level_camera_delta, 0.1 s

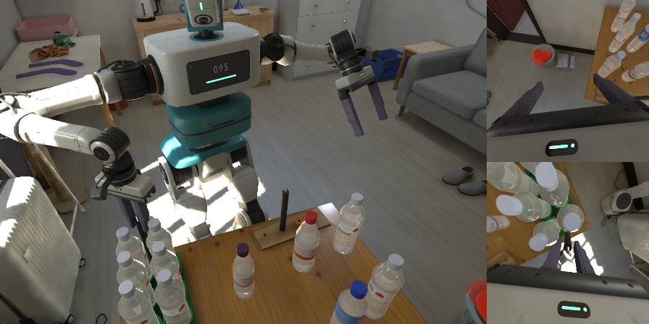R -290 617 521, 0 100 0, -95 0 32, 31. L 384 486 795, 38 82 -43, -75 0 -66, 128. Base. Camera 1496, -1 62 78, 100 2 0

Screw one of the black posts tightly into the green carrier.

R500500500500445500500 L500500500 B500500500
